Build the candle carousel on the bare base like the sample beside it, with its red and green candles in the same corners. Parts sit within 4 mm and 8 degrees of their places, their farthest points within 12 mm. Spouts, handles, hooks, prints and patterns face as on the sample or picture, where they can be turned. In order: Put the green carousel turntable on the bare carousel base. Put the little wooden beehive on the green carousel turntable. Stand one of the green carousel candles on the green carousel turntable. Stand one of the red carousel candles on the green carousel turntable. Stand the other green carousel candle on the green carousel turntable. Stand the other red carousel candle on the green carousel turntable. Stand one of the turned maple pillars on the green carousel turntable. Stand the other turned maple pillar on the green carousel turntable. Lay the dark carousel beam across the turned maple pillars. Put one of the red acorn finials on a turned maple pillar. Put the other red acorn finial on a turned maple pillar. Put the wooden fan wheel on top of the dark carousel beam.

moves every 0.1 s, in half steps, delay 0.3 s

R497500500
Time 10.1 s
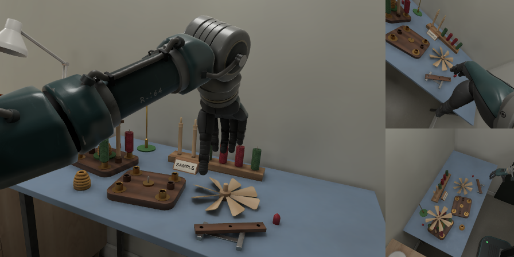C516 R510549375500600501530499595096t515488623i521606624m504606625r487607622l472604602e448524299

hold
Ri501500500r500489501l500498501
Ri502500500m501500500r500458494l502476507
Ri502500500m502500500r502437467l506446496
Rm502500500r503450448l507440468
Rl505462455
Rl501489465
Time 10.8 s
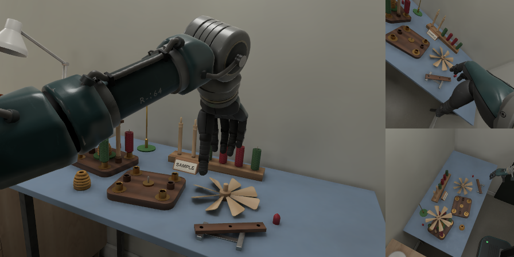C516 R510550375500600501530499595096t515488623i523605624m505606625r488561613l474576609e448524299

Rl500500486
Rr500501495l500501494
R498498503
R496498509502500501500
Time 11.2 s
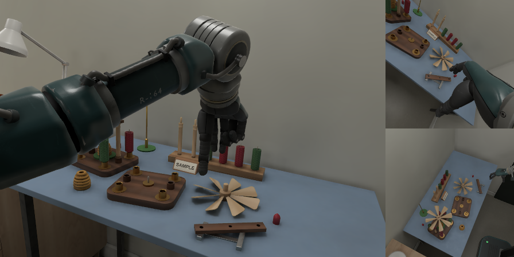C516 R510550375500600501530499595096t515488623i523606624m506606625r490539571l478538564e448524299

R492500521503498502500
R486502535506496505500
R480502550510496507500
R475502564511494508500
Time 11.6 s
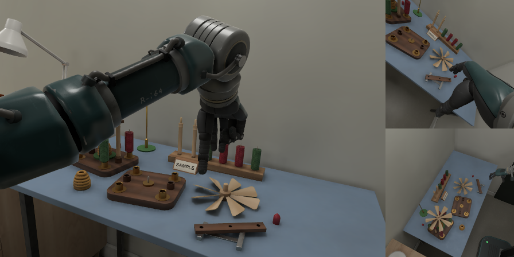C516 R510550377499600502529498596096t515488623i523606624m506606625r490540566l479539560e448525300

R469500577513492510500
R462496589516492512500
R454490601516490515500
R445486609518488516500e523514555
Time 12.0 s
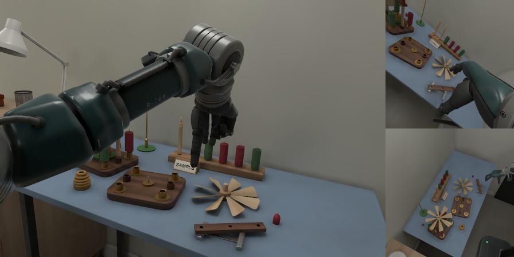C516 R505550390493599509525493596096t515488623i523606624m506606625r490540566l479539560e450527306

R439480614518486516500e525512559
R432472619520484517500e525510566
R423464625520482517500e526508575
R415456626517480518500e528504579
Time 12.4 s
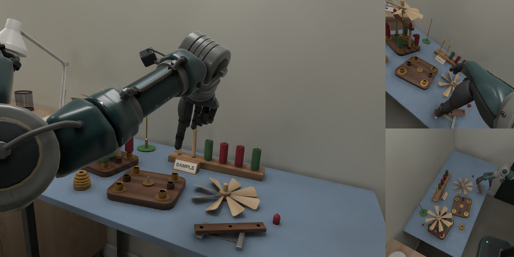C516 R494547413480596520518483597096t515488623i523606624m506606625r490540566l479539560e455531317

R407448623517480518500e530500583
R401442618516478519500e530494586
R393436612514476518500e530488590
R389430604511476516500e531480591
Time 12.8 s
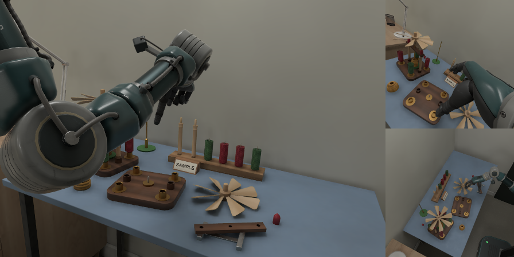C516 R476538440465590527507473596096t515488623i523606624m506606625r490540566l479539560e461531334

R386428594508476513500e531472591
R384428583506476512500e530466590
R386432572504476508500e529458587
R389436561501478506500e532450584
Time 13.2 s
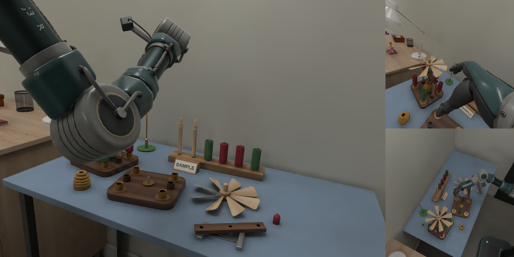C516 R453524462450583526493467594096t515488623i523606624m506606625r490540566l479539560e467527353

R396440552498480503500e531442581
R403448542494482501500e529436577
R412454534494484498500e526430572
R421462528491486496500e525424564
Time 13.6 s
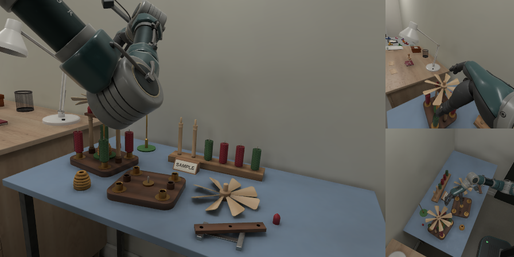C516 R430511475443581517479466592096t515488623i523606624m506606625r490540566l479539560e474517372

R433470522489490494500e524420558
R448478519489494492500e521418551
R462484517488498489500e520418543
R477488518488502489500e519414537
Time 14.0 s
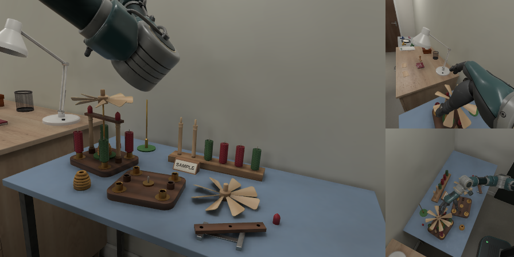C516 R414503481445583505469473591096t515488623i523606624m506606625r490540566l479539560e479501386

R491492516490506487500e517414530
R504492515490510487500e513418522
R512492514490512487500e510416520
R524494515491514486500e509418514
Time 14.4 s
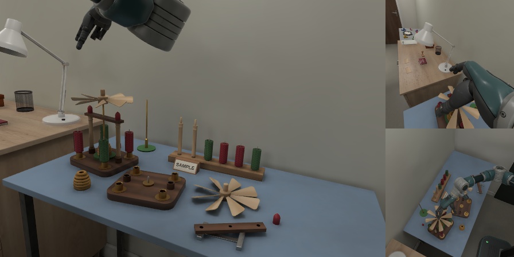C516 R409502484452588498467484593096t515488623i523606624m506606625r490540566l479539560e483484394

R532492517492514487500e508428506
R538490516494516488500e506432502
R542488514496518489500e506434499
R544486511496518489500e505438496
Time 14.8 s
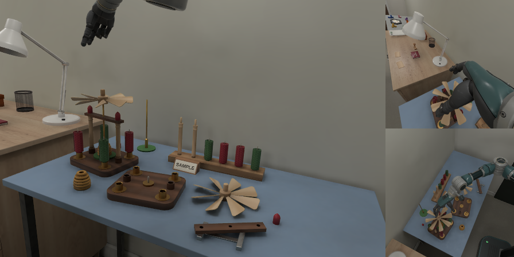C516 R413501487460591496474493596096t515488623i523606624m506606625r490540566l479539560e485471396

R546484509496518492500e503444492
R546486509498516493500e501454496
R542486507498516493500e502460491
R540482507499514494500e500462493
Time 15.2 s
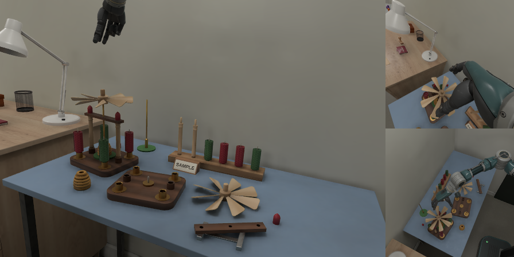C516 R423499491466594497486498599096t515488623i523606624m506606625r490540566l479539560e486457396

R534486505499512494500e499472494
R528488503499510494500e499476494
R520492500501508496500e500480493
R513492500501506498500
